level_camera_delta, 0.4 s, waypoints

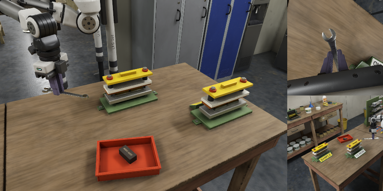R -294 397 639, 1 100 0, 31 0 95, 14. Base. Camera 1343, 1 55 84, 100 -1 0

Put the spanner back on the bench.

R495572496500509500493 B500500500
